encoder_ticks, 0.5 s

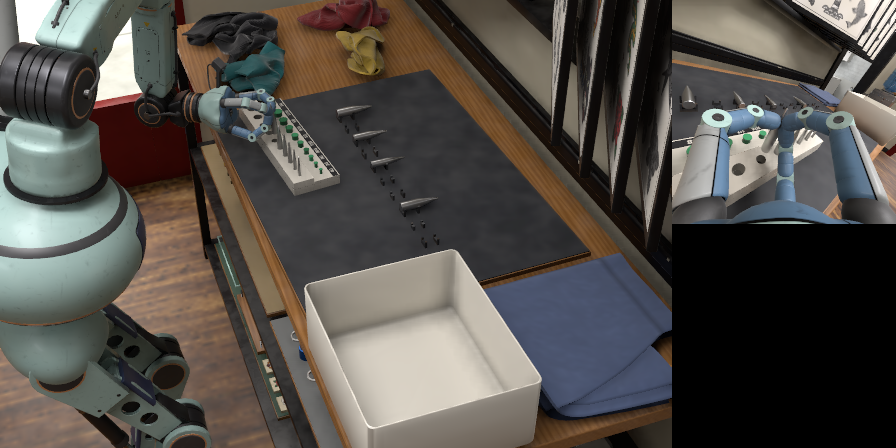R joints -56 70 107 92 -99 99, 382 201 111, 81 -59 5, -58 -80 -14, 2, tips 0 -13 131, 5 3 132, -5 5 132. Torso joints 282. Base. Camera -42 -1422 1151, 25 74 -62, 94 -34 -3
1414,2844,3262,3091,920,3176,2,0,-13,131,5,3,132,-5,5,132,282,0,0,2048

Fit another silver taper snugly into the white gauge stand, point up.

1412,2857,3251,3094,931,3177,4,0,1,122,-14,-8,113,13,-7,113,282,0,0,2048
